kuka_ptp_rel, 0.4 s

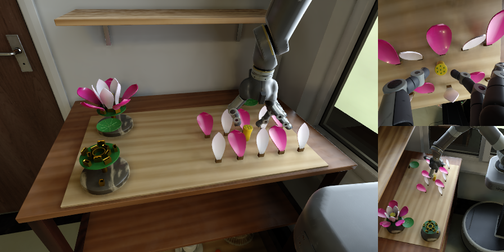R joints -24 33 -19 116 8 30 87, 569 61 92, 13 -4 -99, -17 -99 1, 50, tips 0 -40 176, 30 122 159, 0 34 178, -30 122 159. Torso joints 765. Camera -1 347 488, 81 -10 -57, -11 -99 2

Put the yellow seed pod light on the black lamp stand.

PTP_REL {A1 1.08, A2 3.00, A3 1.32, A4 -0.41, A5 2.22, A6 -2.90, A7 0.13}
GRIP(52.7)
SET_index({index_x 0.0, index_y 1.0, index_z -1.0})
SET_ring({ring_x 0.0, ring_y 1.0, ring_z -1.0})
